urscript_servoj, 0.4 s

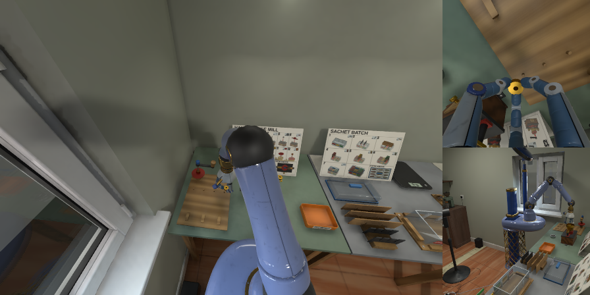R joints -28 34 -14 109 12 39 -18, 481 124 89, -1 0 -100, 91 41 -1, 19, tips 0 -19 146, 15 8 146, -14 8 145. Torso joints 532. Base. Head 0 42. Camera 24 151 783, 74 0 -67, 0 -100 0
servoj([-0.4867, 0.5890, -0.2479, 1.9092, 0.2163, 0.6753, -0.3089])
rq_move(221)
set_thumb([0.000, -0.019, 0.146])
set_index([0.015, 0.008, 0.146])
set_middle([-0.014, 0.008, 0.145])
set_torso([0.532])
set_base([0.000, 0.000, 0.0000])
set_head([0.0001, 0.7314])

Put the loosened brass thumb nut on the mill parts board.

servoj([-0.5914, 0.7027, -0.2022, 1.9102, 0.2529, 0.5559, -0.1981])
rq_move(247)
set_thumb([0.000, -0.001, 0.137])
set_index([-0.004, -0.005, 0.133])
set_middle([0.003, -0.004, 0.133])
set_base([0.000, 0.000, 0.0003])
set_head([-0.0013, 0.7295])
